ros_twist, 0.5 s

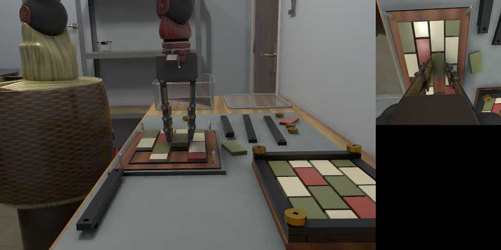R 334 -376 61, 1 0 -100, 95 -31 1, 35. Camera 140 -1132 268, 26 93 -24, 96 -28 -3

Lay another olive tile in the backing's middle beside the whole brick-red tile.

twist: {linear: {x: 0.001, y: 0.000, z: -0.009}, angular: {x: 0.00, y: 0.00, z: 0.00}}
gripper: {position: 0.022}
